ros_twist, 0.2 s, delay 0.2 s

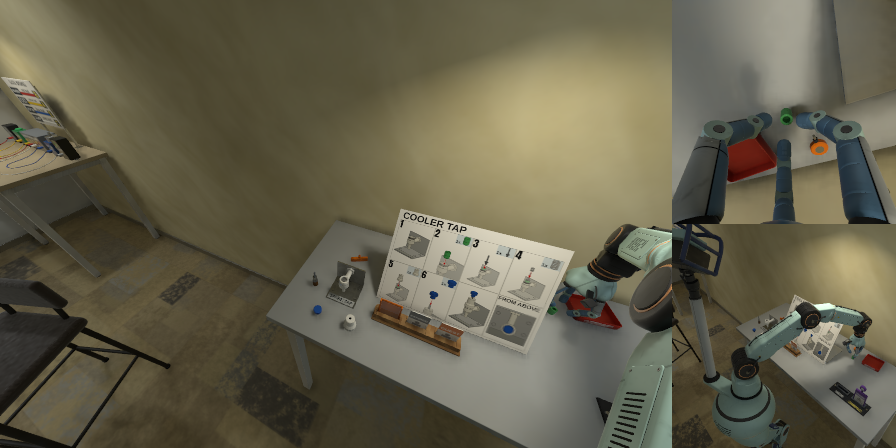R 505 -388 57, 0 0 -100, 91 41 0, 33, tips 0 -24 146, 21 12 146, -21 12 147. Base. Camera 57 223 666, 76 11 -65, 15 -99 0

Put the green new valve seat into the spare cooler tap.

twist: {linear: {x: 0.014, y: 0.005, z: -0.055}, angular: {x: 0.00, y: 0.00, z: 0.00}}
gripper: {position: 0.033}
thumb: {thumb_x: 0.000, thumb_y: 0.000, thumb_z: 0.000}
index: {index_x: 0.000, index_y: 0.000, index_z: 0.000}
middle: {middle_x: 0.000, middle_y: 0.000, middle_z: 0.000}
cmd_vel: {linear: {x: 0.000, y: 0.000}, angular: {z: 0.00}}
